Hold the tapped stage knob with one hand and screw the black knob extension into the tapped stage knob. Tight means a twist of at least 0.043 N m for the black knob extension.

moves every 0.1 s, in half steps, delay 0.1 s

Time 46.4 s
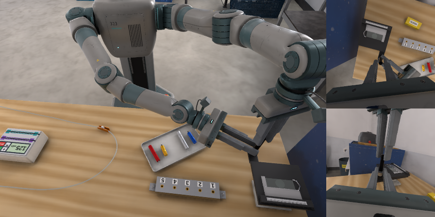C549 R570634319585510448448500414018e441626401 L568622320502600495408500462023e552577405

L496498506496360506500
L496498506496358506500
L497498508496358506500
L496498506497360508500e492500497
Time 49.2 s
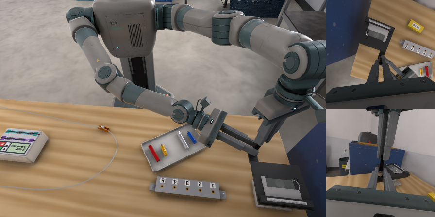C549 R570634319585510448448500414018e441626401 L568622320502600495404500473013e551577404

L496498506502638494500
L496498506501638492500
L496498506501640490500
L496498506501640490500
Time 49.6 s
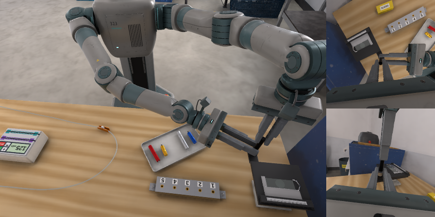C549 R570634319585510448448500414018e441626401 L568622320500600495414503550013e551577404

L496498506501640492500
L496498506501640492500e485498493
L496498506501640492500
L496498506501640492500
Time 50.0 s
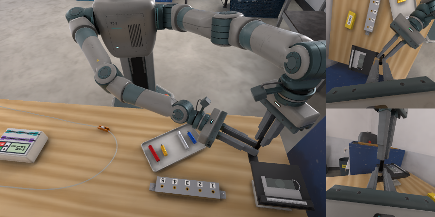C549 R570634319585510448448500414018e441626401 L568622320501600495478505597013e551577404

L496498506501638492500
L496498506501638492500
L496498506500634494500
L496498506500612496500
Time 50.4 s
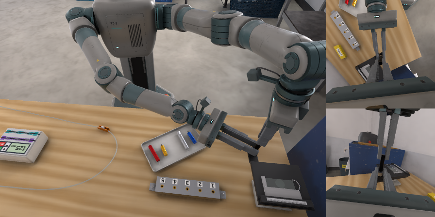C549 R570634319585510448448500414018e441626401 L568622320502600496555503584013e551577404

L496498506500584496500
L496498506500550498500
L496498506500524498500
hold
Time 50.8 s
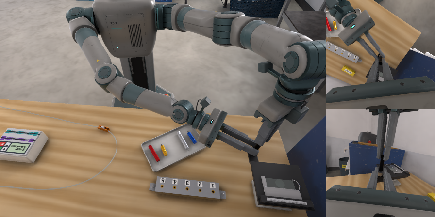C549 R570634319585510448448500414018e441626401 L568622320501600495587501549013e552577405

hold
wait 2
L496498506500486500510
L496498506500466502500
L496498506498434502500
